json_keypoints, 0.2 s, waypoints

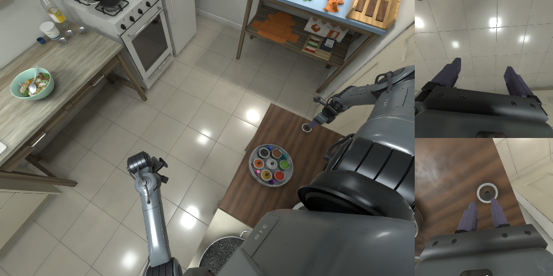R 52 -769 84, 0 1 -100, -10 -100 -1, 32. L 462 33 149, 0 0 -100, 0 100 0, 94. Base. Camera 199 -40 940, 25 -26 -93, -72 -69 0
{"right": {"points": [51.9, -770.1, 203.9, 54.8, -743.5, 84.1, 49.7, -794.8, 83.7]}, "left": {"points": [462.1, 32.8, 268.9, 462.0, 89.7, 148.8, 462.0, -24.3, 148.9]}, "base": [0.0, 0.0, 0.000]}

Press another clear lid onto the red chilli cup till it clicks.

{"right": {"points": [51.5, -778.8, 177.9, 54.7, -753.1, 57.9, 49.5, -804.4, 57.8]}, "left": {"points": [462.2, 33.0, 268.9, 462.2, 90.0, 148.9, 462.2, -24.0, 148.9]}, "base": [-0.1, 0.3, 0.000]}
